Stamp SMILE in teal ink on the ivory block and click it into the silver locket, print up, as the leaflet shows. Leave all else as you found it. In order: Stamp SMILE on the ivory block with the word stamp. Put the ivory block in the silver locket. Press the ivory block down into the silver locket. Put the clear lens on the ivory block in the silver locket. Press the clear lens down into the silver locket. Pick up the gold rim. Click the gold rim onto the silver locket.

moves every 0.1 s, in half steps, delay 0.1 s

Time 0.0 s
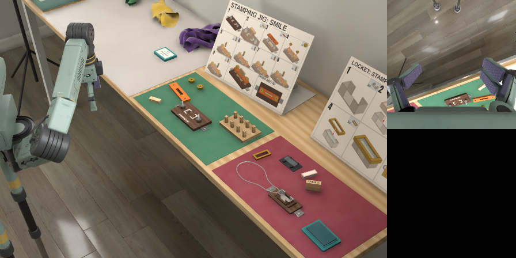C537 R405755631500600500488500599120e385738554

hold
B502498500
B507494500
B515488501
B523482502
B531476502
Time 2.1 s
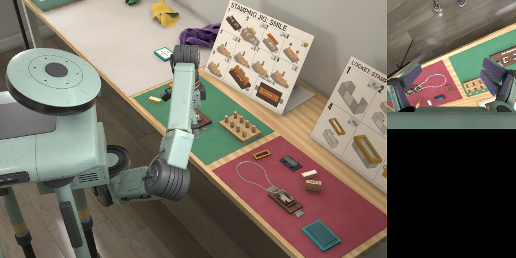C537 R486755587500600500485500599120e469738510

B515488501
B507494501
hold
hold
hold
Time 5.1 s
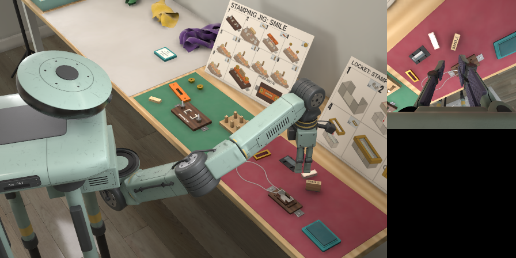C537 R566769552500600500492500400030e489740516

R525526491500532500500
R510522497500514500500
R502512500
hold
hold
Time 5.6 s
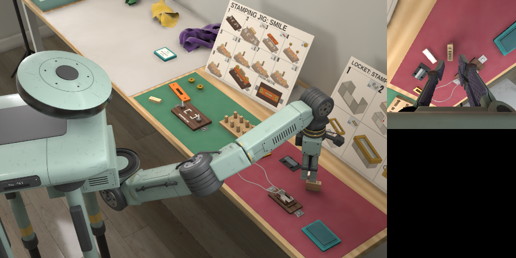C537 R571774550500600500471500404030e491742518

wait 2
R510508499
R520518497
R522532497498500500500
R516542498
R508546501
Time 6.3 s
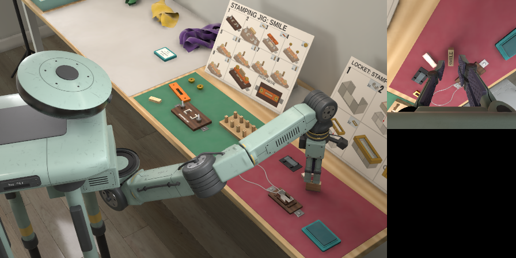C537 R574777549500600500472500404030e494744519

R502546500
R500534500
R500522500502500498477
R500512500
R500506498500502500500
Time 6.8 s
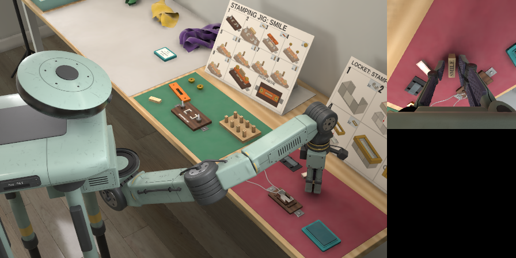C537 R575787550500600500472500404030e494748515

hold
hold
hold
hold
hold
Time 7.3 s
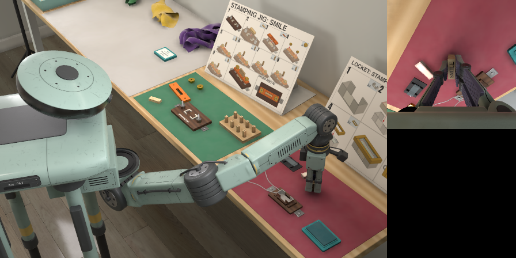C537 R575788549500600500471500404013e494748515

R500486500
R499472494500502500500
R498460472500508500500
R495460446500518500500
R494468420500526500500
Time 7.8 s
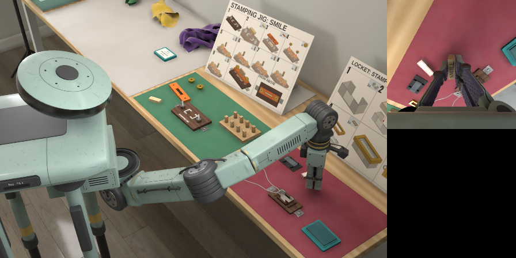C537 R574783547500600500469500405013e493746516

R492480404500532500500
R492492392500534500500
R492496392500536500500
R493502400500534500500
R494504408498530500500
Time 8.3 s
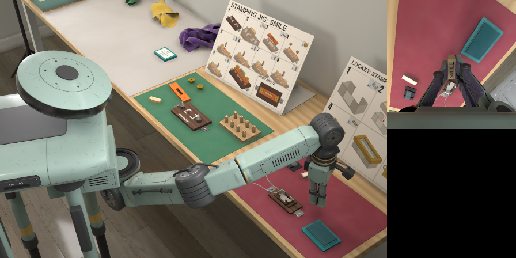C537 R573778523500600500444500417013e488745510

R494508422498524500500
R497510442500518500500
R498514466500512500500
R498514486
R500508498
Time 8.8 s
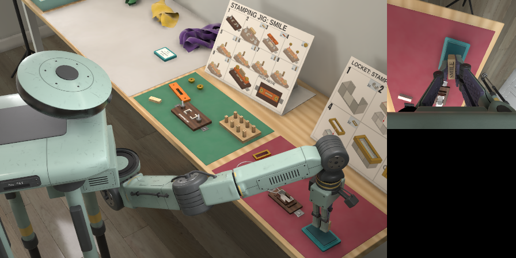C537 R572780505500600500428500430013e486747506

hold
hold
hold
R500510500
R500520498
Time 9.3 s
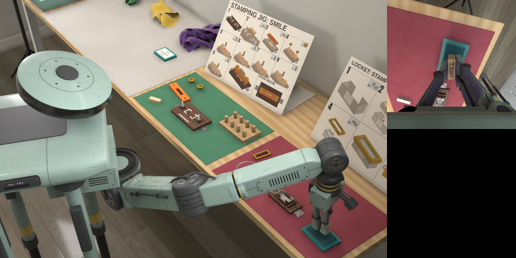C537 R572781504500600500428500431013e485748505

R500522498
R500516498
hold
hold
R500492502
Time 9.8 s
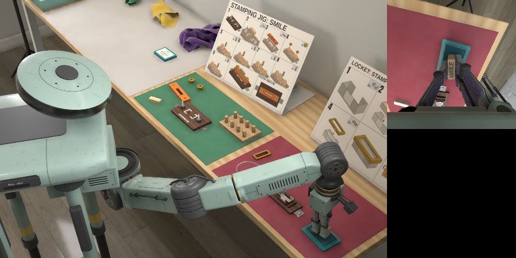C537 R572785504500600500428500431013e485749504

R501478508500496500500
R502464534500482500500
R502462564500466500500
R506472590498454500500
R506482606500444500500
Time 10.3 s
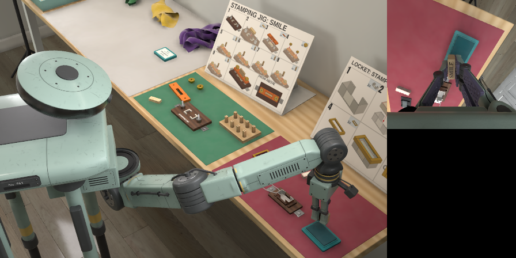C537 R572778513500600500440500420013e486746507

R507490614500440502500
R505496614500440500500
R504500610500442500500
R506502612502442500500
R506504610502444500500
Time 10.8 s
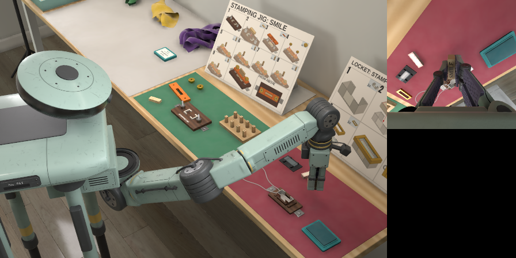C537 R573776542500600499490499401013e491745515

R505508598500448500500
R504510582500456500500
R504514564502466500500
R503518536502480500500
R500518514
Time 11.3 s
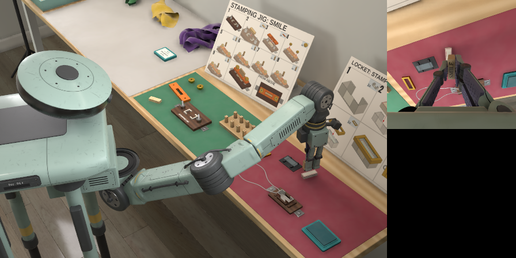C537 R574779565500600500529500404013e498747524

R500512502
hold
hold
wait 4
R502508502
R504516501
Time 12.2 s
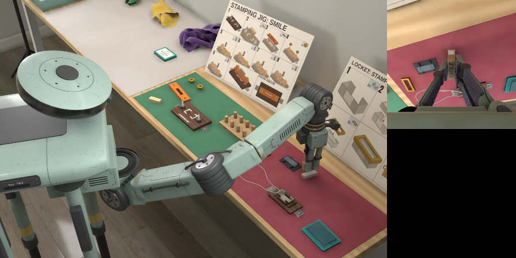C537 R574781565500600500530500405013e499748524

R504520501
R502518500
R500516500
R500512500
R500506500
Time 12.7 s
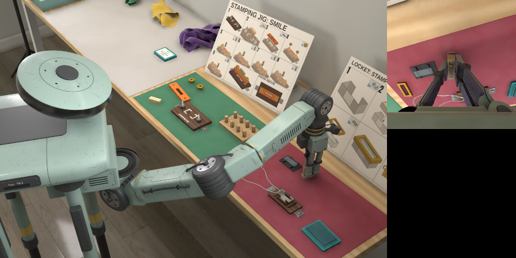C537 R575785565500600500530500405013e499750523

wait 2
R500496498500502500500
R501486492500508500500
R499482474500528500500
R498486456500548500500
R499494442500560500500
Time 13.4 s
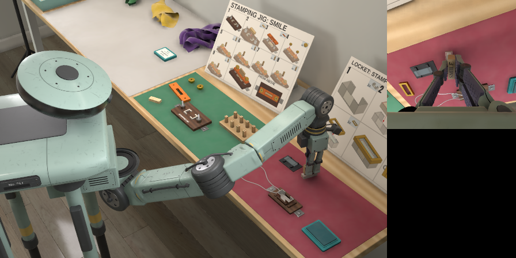C537 R575783563500600500522500402013e499748522

R499502442500562500500
R498514452500552500500
R499522464500538502500
R499524480500522502500
R501520494
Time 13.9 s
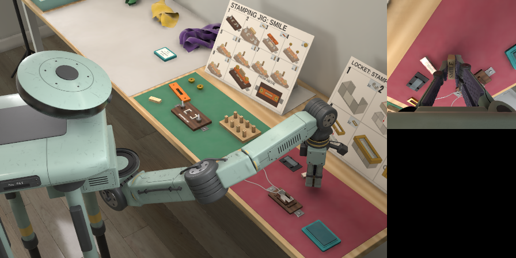C537 R575785550500600500474500403013e494748516

R500510500498500498500
R500504500500500498517
R500500500500500500500
hold
hold
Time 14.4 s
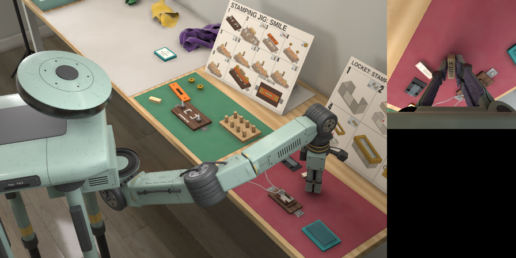C537 R575788549500600500471500404021e494748515

hold
hold
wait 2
R500490500
R500476500
R499454504500496500500
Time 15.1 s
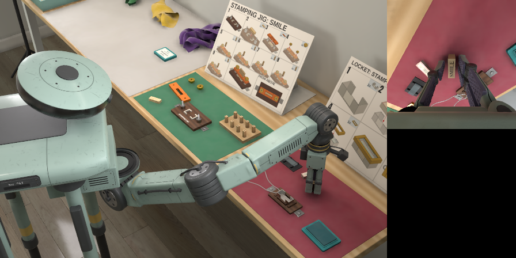C537 R575786549500600500471500404030e494748515

R500444512500486500500
R500458534500462500500
R501478558500438500500
R502500564500432500500
R502514560500436500500
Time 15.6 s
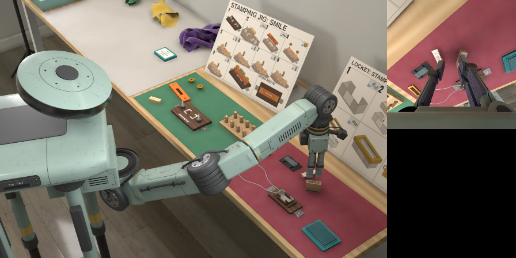C537 R575777558500600500502500400030e496745522

R501528540500456500500
R501536524500474500500
R501532508
R500520502
R498510500
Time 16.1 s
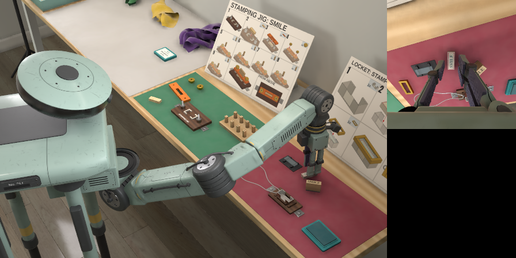C537 R575784565500600500531500405030e500749524

R500504500
hold
hold
hold
R500508500
R500516500
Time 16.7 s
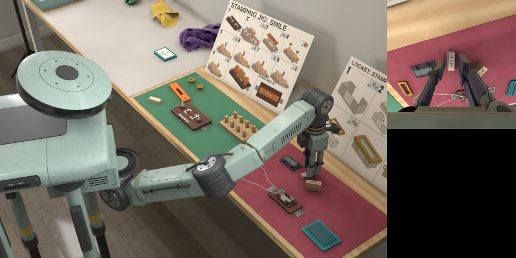C537 R575785565500600500530500405030e500749523

R500518500
R500514500500500500480
R500508500
R500506500
hold
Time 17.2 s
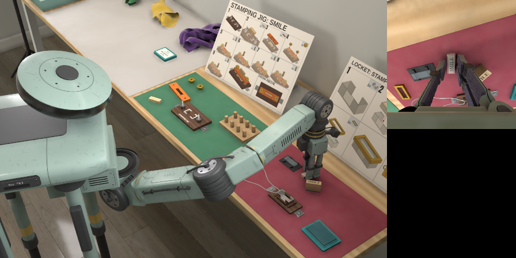C537 R575788565500600500530500405020e500751522

hold
R498486500
R496470497500506498493
R486452484500524498500
R472446467500546500500
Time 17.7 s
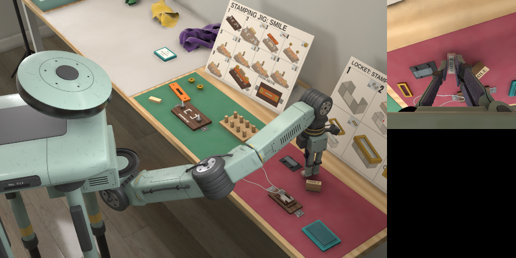C537 R574784565501600500527500404016e499750522

R460458453500566502500e459478463
R450474444500580502500e455486449
R446488438500588500500e450492440
R446494440500588500500e450500440
R448500444500584502500e449498448
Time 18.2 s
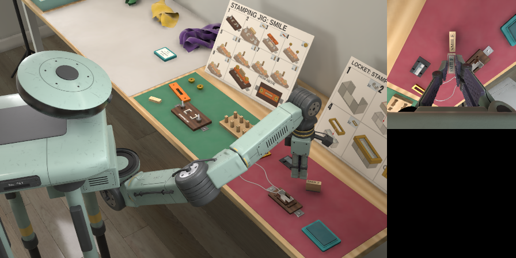C537 R563776552501600500463500407016e489744512

R453504446500578502500e453502452
R460506455500566502500e464510458
R469508464500552502500e472510467
R483514480500530502500
R493516493
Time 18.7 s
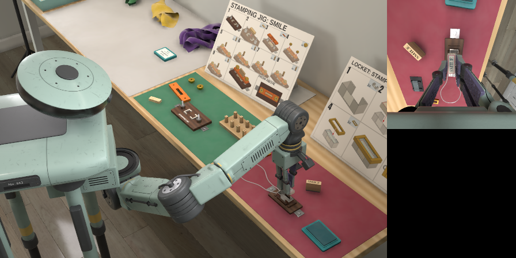C537 R552777540500600500417500444016e478745500

R498512498500502500500
R500504500
hold
hold
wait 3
R500508498
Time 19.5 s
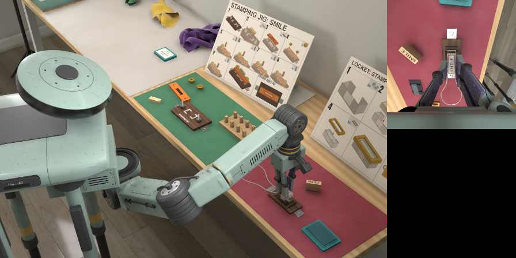C537 R552779539500600500416500446016e476746498

R502516498
R502518498
R500514500
R500512500
R500512500
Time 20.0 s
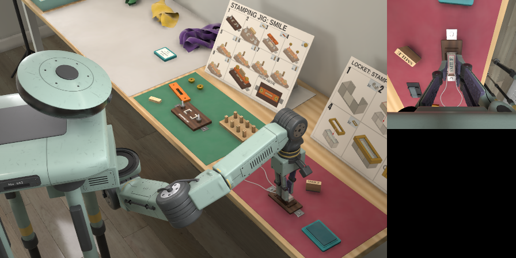C537 R552783539500600500416500446016e476747497

R500508500
hold
hold
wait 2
R500502500500498500510
R500502500500498500505
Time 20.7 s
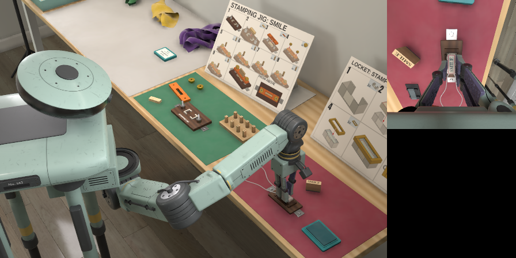C537 R552784539500600500416500446016e476748497

R500502500500500500500
hold
R500494502500500500507
R501482506
R505474522
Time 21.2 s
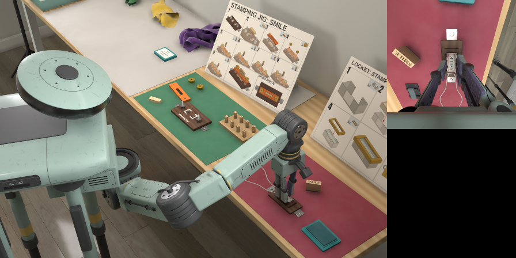C537 R552783539500600500416500445023e476748497

R512472543
R519478568
R523486588
R527494597
R527498599
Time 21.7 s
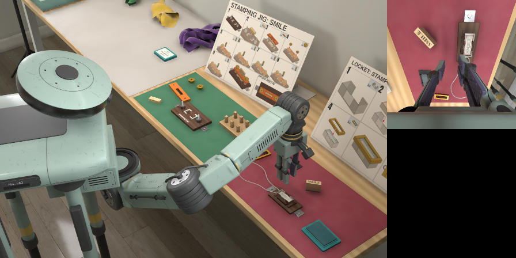C537 R556778555500600500416500445029e483744506

R526504593e557520555
R523508588e555528551
R520518574
R515524555
R510526531
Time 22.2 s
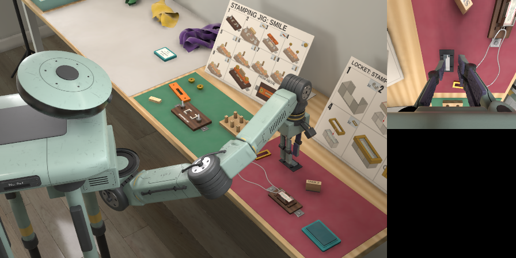C537 R562780576500600500416499445029e497747521

R504524514502502500500
R500514502
hold
hold
R500500500
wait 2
R498508500
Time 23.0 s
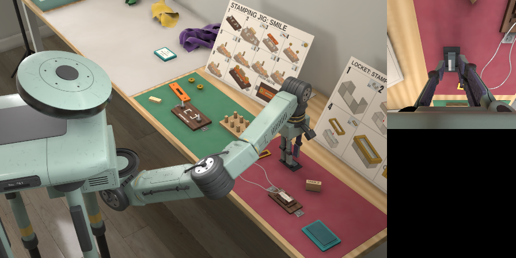C537 R563784580500600500416500446029e499749522

R498516500
R498518500498500500500
R500514500498500500482
hold
R500504500
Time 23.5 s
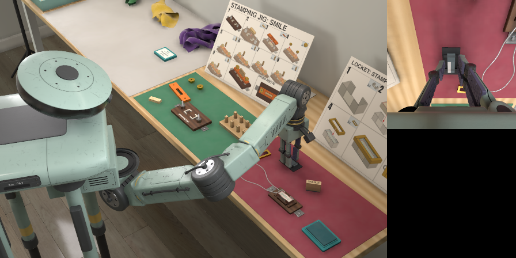C537 R563788580500600499416500446026e499750521

hold
hold
hold
R500502500500500500493
R500502500500500500504
hold
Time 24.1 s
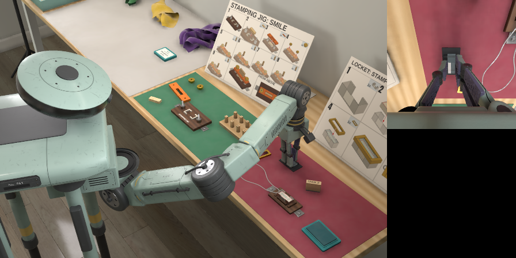C537 R563788580500600500416500446016e499750521

hold
R500490498
R499476494
R495460476
R488458455
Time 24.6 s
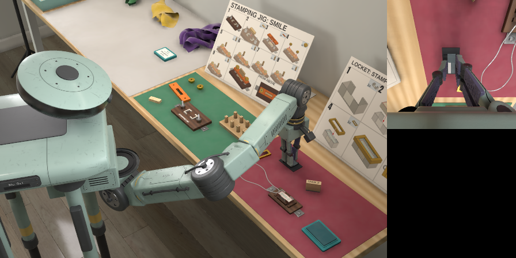C537 R563786580500600500416500446016e499749521

R481466430
R476476408
R473488401500498500500
R473498401
R476502408
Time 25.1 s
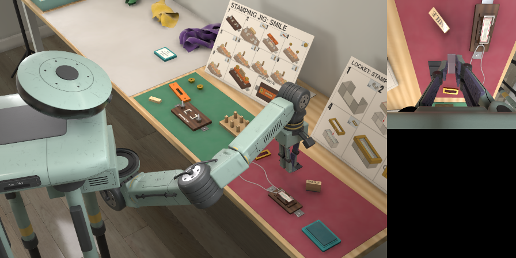C537 R558778561501600500416500446016e489746510

R477504416
R481506432e469514462
R485510445
R492512467
R496514488
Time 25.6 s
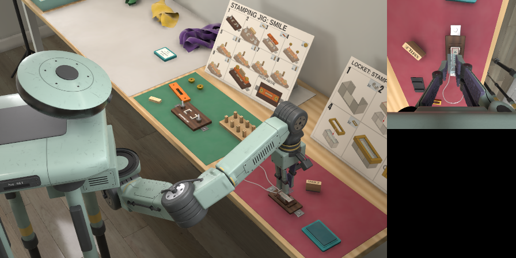C537 R552779541500600500416500445016e479749498

R500510498
hold
hold
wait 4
R500508500
R500516500
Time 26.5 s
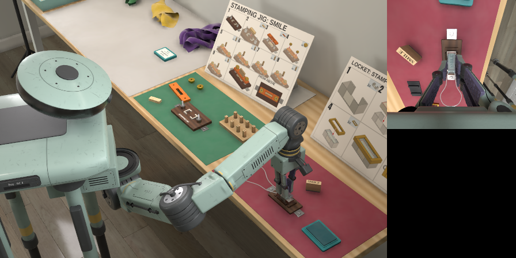C537 R552781539500600500416500445016e478750497

R500516500
R500512500
hold
hold
hold
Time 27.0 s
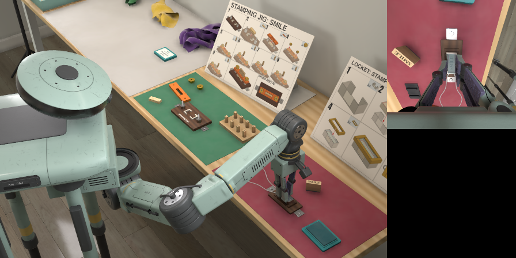C537 R552784539500600500416500445016e478752496

hold
hold
R500502500500500500510
R500502500500500500505
hold
hold
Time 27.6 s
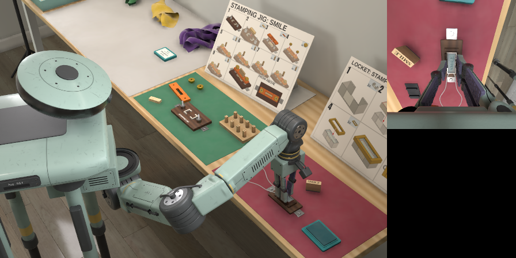C537 R552784539500600500416500445022e478752496

R500494502500498500515
R499484506500494500500
R495476525500482500500
R490476550500464500500
R485482572500446500500
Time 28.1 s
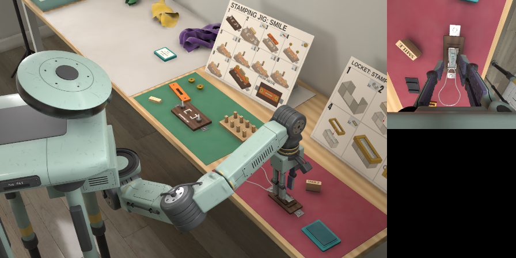C537 R551781543500600500422500438036e479751497

R483488589500432500500
R480494599500424500500
R480498599500424500500
R481500601500422500500
R481504601500422502500
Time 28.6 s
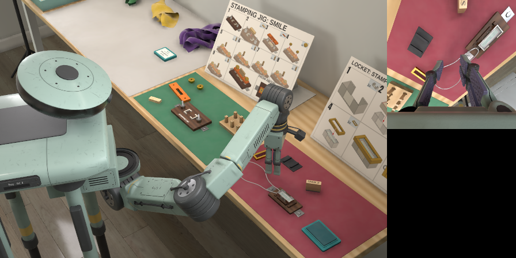C537 R546778566500600500474500404037e487751505

R480508597502424502500
R483512589502432500500
R485518574502444500500e537522538
R489526556500458500500e530524528
R494528533500474500500
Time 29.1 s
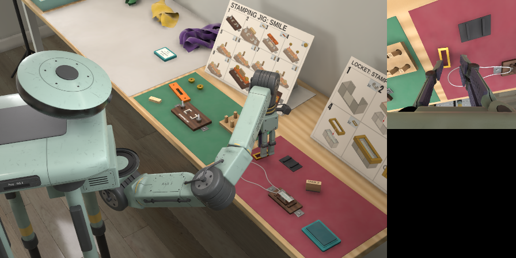C537 R542782589500600500533500406037e499754517

R496524515
R498514502502498500500
hold
hold
R500500500
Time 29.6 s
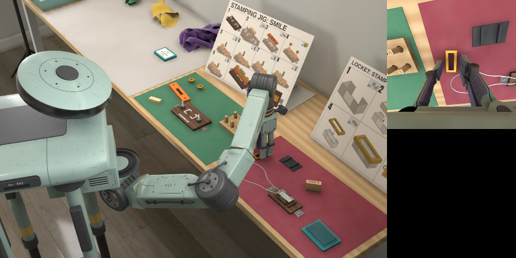C537 R541786592500600500541500409037e501758518

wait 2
R500508500
R500516500
R500518500
R500514500498500500476
R500508500
R500504502500500500500
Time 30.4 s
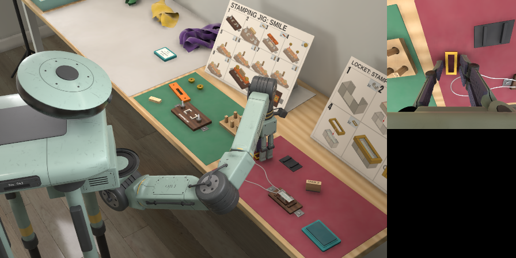C537 R541789592500600500541500409037e501759517

hold
hold
hold
hold
R500488498
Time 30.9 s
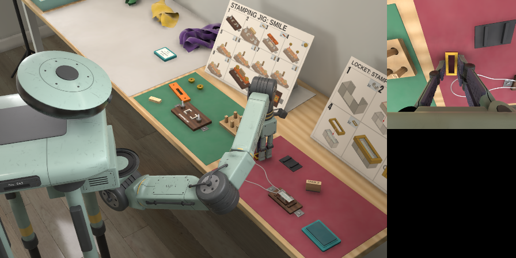C537 R541790592500600500541500409025e501759517

R501474494500504500500
R505458477500518500500
R509452457500534500500
R513458430500554500500
R517470411500568500500
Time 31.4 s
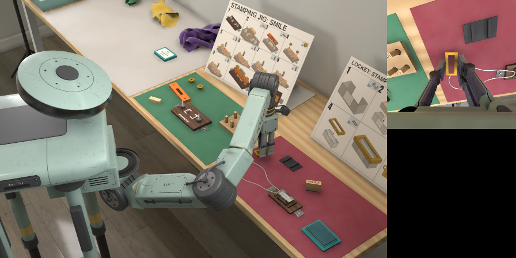C537 R542782588500600500529500404025e499755516

R520482403500576500500
R519490399500580500500
R519498399500578500500
R521500396498580500500
R518500405498574500500e466494470
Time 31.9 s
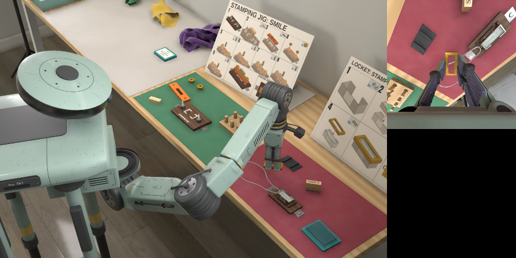C537 R547777563500600501463501407025e487750505

R517500415498568500500
R515500428500558500500
R511500442500544500500
R506504467500526500500
R502508488498512498500
